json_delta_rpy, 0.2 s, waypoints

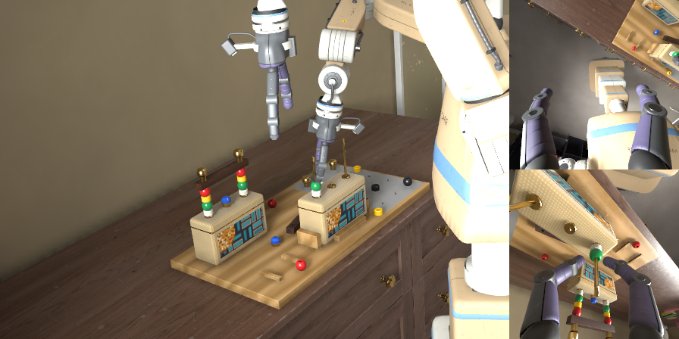R 379 -225 190, 23 4 -97, -16 99 0, 27, tips 0 -23 146, 0 21 146. L 375 165 474, 0 0 -100, 0 -100 0, 126, tips 0 75 146, 0 -74 147. Base. Camera 158 1274 858, 22 -89 -39, -97 -19 -12

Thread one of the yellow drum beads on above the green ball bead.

{"right": {"position": {"x": -14.2, "y": -18.3, "z": 40.5}, "rotation": {"roll": -0.7, "pitch": 3.5, "yaw": -1.0}, "grip": 0.25, "thumb": {"thumb_x": 0.0, "thumb_y": -2.0, "thumb_z": 0.2}, "index": {"index_x": 0.0, "index_y": 1.9, "index_z": 0.3}}, "left": {"position": {"x": -0.3, "y": 0.1, "z": 0.1}, "rotation": {"roll": 0.0, "pitch": -0.1, "yaw": 0.0}}, "base": {"forward": 0.1, "left": 0.1, "turn_left": 0.0}}
